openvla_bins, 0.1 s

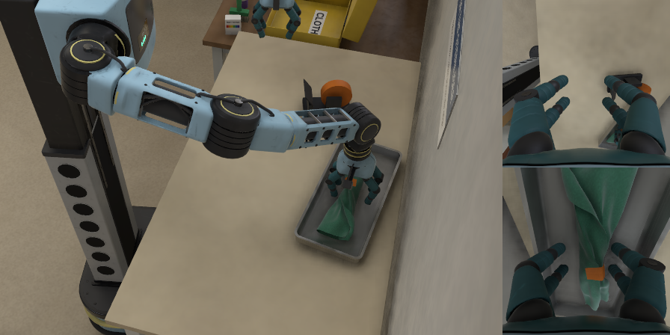R 241 53 1403, 8 66 75, -94 -20 28, 63, tips 19 -36 131, 19 43 131, -19 43 131, -19 -36 131. L 62 -348 1510, 0 64 77, 100 6 -5, 49, tips 19 33 131, 19 -33 131, -19 -34 131, -19 33 131. Base. Camera 1145, 0 -64 -77

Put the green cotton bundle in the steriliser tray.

127 124 124 128 128 128 134 128 128 128 128 127 128 128 127 128 128 128 128 128 128 128 128 128 128 113 128 128 128 128 128 128 128 128 128 128 128 128 128 128 128
